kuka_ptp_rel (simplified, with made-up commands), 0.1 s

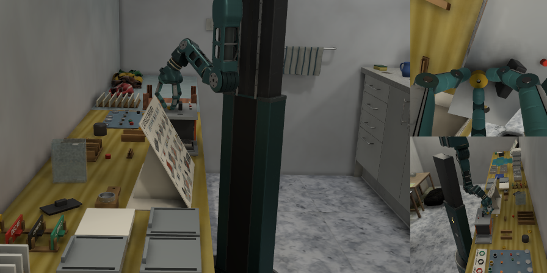R joints 106 -8 124 30 -89 135, 55 -288 181, 0 0 -100, -58 81 0, 27, tips 0 -22 152, 18 11 151, -19 11 153. Torso joints 836. Base. Camera 1470 1143 620, -72 -63 -27, -66 75 3

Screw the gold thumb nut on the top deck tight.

PTP_REL {A1 0.09, A2 0.00, A3 0.01, A4 0.06, A5 -0.04, A6 -0.06}
GRIP(39.5)
SET_index({index_x 1.3, index_y 1.2, index_z 0.1})
